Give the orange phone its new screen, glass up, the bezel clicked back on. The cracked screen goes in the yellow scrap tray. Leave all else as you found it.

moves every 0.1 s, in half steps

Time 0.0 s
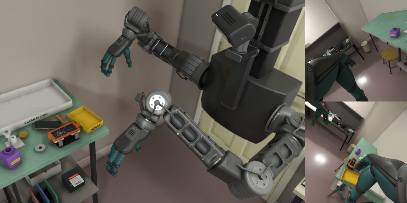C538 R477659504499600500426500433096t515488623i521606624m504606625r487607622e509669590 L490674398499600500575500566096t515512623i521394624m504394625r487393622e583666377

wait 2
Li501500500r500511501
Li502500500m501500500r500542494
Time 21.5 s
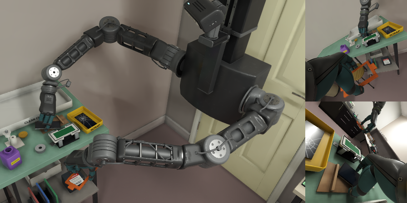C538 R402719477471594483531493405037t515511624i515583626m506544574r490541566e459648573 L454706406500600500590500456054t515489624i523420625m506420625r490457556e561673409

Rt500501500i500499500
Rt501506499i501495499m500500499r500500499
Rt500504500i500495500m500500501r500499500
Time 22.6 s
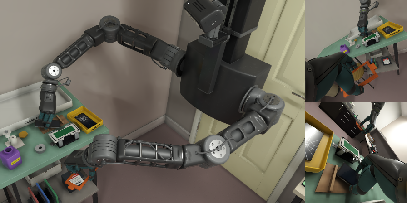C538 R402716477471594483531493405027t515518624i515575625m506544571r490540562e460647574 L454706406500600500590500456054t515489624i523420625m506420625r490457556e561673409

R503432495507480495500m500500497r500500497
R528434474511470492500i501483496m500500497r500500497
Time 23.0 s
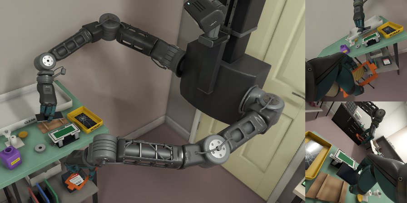C538 R408703472479596484550497414027t515517624i515575625m506544567r490540559e459642567 L454706406500600500590500456054t515489624i523420625m506420625r490457556e561673409

R580494437512466490500
R565514449510474494500i502483497m500500497
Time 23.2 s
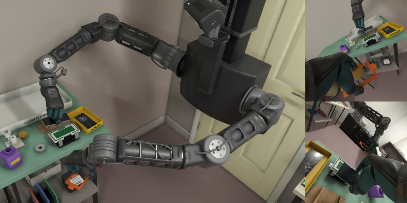C538 R417702466484598486561499421027t515517624i515575625m506544565r490541557e458640561 L454706406500600500590500456054t515489624i523420625m506420625r490457556e561673409

R543526467506484496500m500501498r500501499
R520528485502492496500e498500481
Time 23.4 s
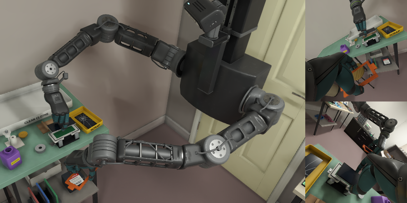C538 R423705462486598488566500425027t515518624i515575625m506544564r490542556e458640557 L454706406500600500590500456054t515489624i523420625m506420625r490457556e561673409

R504522495
R497512501
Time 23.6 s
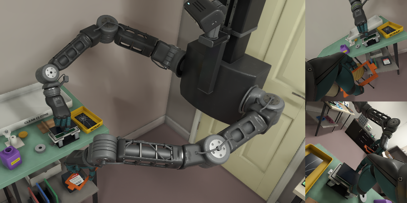C538 R423707461488598488567499426027t515518624i515576625m506545563r490542556e457640556 L454706406500600500590500456054t515489624i523420625m506420625r490457556e561673409

hold
hold
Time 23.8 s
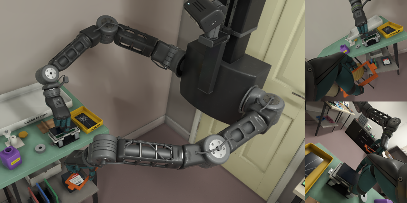C538 R423708461488598488567499426027t515518624i515576625m506545563r490542556e457640556 L454706406500600500590500456054t515489624i523420625m506420625r490457556e561673409

hold
R502510501504502497500
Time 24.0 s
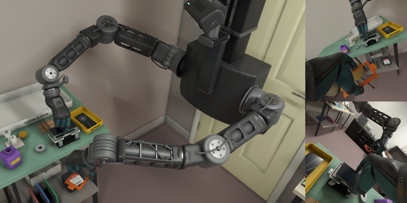C538 R423708461488598488567499426027t515518624i515576625m506545563r490542556e457640556 L454706406500600500590500456054t515489624i523420625m506420625r490457556e561673409

R503520499508502493500
R503520499 Lt501471495i500513499m500514497
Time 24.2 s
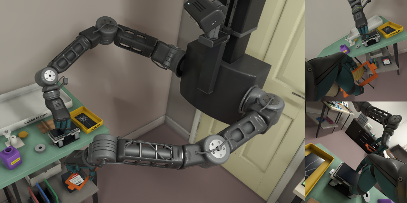C538 R424711461491599491566500425027t515518624i515576625m506545563r490542556e457641554 L454706406500600500590500456054t515489624i523420625m506420625r490457556e561673409

R500514500
R499514502
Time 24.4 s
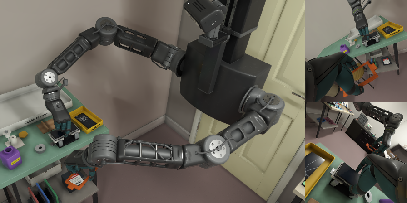C538 R424712461491599491567500425027t515518624i515576625m506545563r490542556e457642553 L454706406500600500590500456054t514489624i524420626m507420626r490457556e561673409

R500512500 Lt502472495m499514496
R500506500
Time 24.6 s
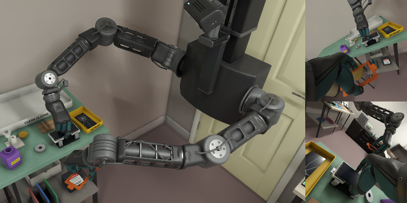C538 R424713461491599491567500425027t515518624i515575625m506545563r490542556e457642553 L454706406500600500590500456054t514489624i524421626m507420625r490457556e561673409

Lt503474496
hold
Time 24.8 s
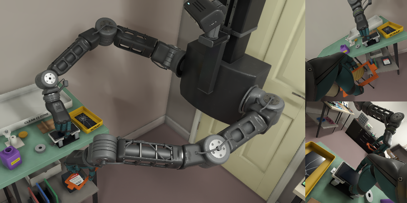C538 R424713461491599491567500425027t515518624i515575625m506545563r490542556e457642553 L454706406500600500590500456054t515489624i524421626m506420625r490457556e561673409

hold
Rt501509499i501491499
Rt500499500i500499500
R500500500t500498500i500502500
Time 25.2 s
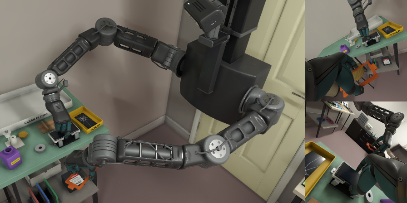C538 R424713461491599491567500425029t515516624i515576626m506545563r490542556e457642553 L454706406500600500590500456054t515489624i524421626m506421625r490457556e561673409

Rt500496500i500504500
Rt500494500i500507500m500499503r500499502
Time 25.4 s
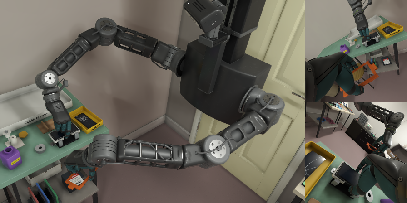C538 R424713462491599491566500425032t515514624i515579626m506545563r490542556e457642553 L454706406500600500590500456054t515489624i524421626m506421625r490457556e561673409

Rt500494500i500506500m500500506r500499505
Rt500496500m500498507r500498507
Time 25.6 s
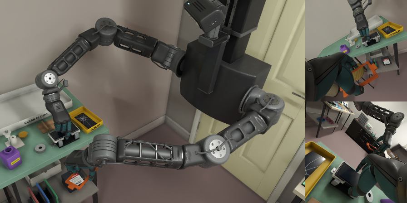C538 R424713461491599491567500425038t515510624i515583626m506544567r490541559e457642553 L454706406500600500590500456054t515489624i524421626m506421625r490457556e561673409

Rt500499500i500501500m500500506
Rm500500505r500500505
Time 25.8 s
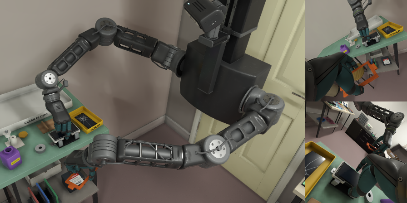C538 R424713461491599491566500425039t515510624i515584626m506543571r490540563e457642553 L454706406500600500590500456054t515489624i524421626m506421625r490457556e561673409

Rr500500503
R500492500m500500502
